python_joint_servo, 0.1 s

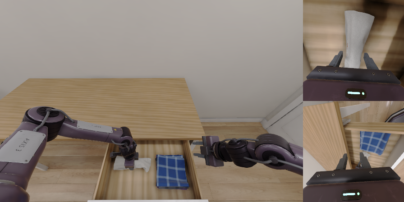R joints 83 94 -111 140 -37 -19 27, 357 -217 930, 40 34 -85, -91 0 -42, 38. L joints 74 25 -125 94 -49 -18 68, 365 117 714, 0 0 -100, 100 1 0, 66. Torso joints 768. Base. Head 0 45. Camera 136 -2 1482, 70 0 -71, 0 -100 0
right.servo_j([1.449, 1.634, -1.938, 2.450, -0.648, -0.335, 0.470])
right.gripper.move(0.038)
left.servo_j([1.283, 0.444, -2.174, 1.642, -0.860, -0.306, 1.179])
left.gripper.move(0.066)
torso.move(0.768)
base.move(0.000, 0.000, 0.000)
head.move(-0.002, 0.786)

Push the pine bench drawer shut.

right.servo_j([1.446, 1.632, -1.941, 2.448, -0.642, -0.338, 0.466])
left.servo_j([1.340, 0.490, -2.150, 1.732, -0.913, -0.303, 1.212])
torso.move(0.769)
head.move(-0.001, 0.786)
